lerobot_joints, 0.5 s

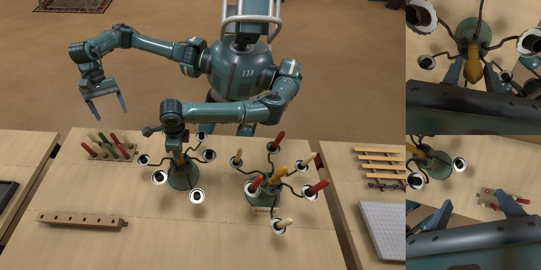R joints 134 67 -113 90 -63 85 -23, 485 -356 313, 30 31 -90, 72 -70 0, 85. L joints 109 -7 -94 54 -71 96 -10, 497 -81 242, 0 0 -100, -95 -31 0, 42. Torso joints 337. Base. Camera 781 126 846, -52 -20 -83, -38 93 1
{"right_j1.pos": 134.3, "right_j2.pos": 67.3, "right_j3.pos": -113.2, "right_j4.pos": 89.9, "right_j5.pos": -63.4, "right_j6.pos": 85.0, "right_j7.pos": -22.8, "right_grip.pos": 77, "left_j1.pos": 109.2, "left_j2.pos": -6.9, "left_j3.pos": -93.8, "left_j4.pos": 54.4, "left_j5.pos": -70.9, "left_j6.pos": 96.0, "left_j7.pos": -10.2, "left_grip.pos": 38, "t1.pos": 337.5, "forward.pos": 0.0, "left.pos": 0.0, "turn_left.pos": 0.0}

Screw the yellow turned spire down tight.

{"right_j1.pos": 134.3, "right_j2.pos": 67.3, "right_j3.pos": -113.2, "right_j4.pos": 89.9, "right_j5.pos": -63.4, "right_j6.pos": 85.0, "right_j7.pos": -22.8, "right_grip.pos": 77, "left_j1.pos": 112.3, "left_j2.pos": -7.2, "left_j3.pos": -99.5, "left_j4.pos": 54.5, "left_j5.pos": -65.2, "left_j6.pos": 93.0, "left_j7.pos": 52.2, "left_grip.pos": 38, "t1.pos": 337.5, "forward.pos": -0.1, "left.pos": 0.1, "turn_left.pos": 0.0}
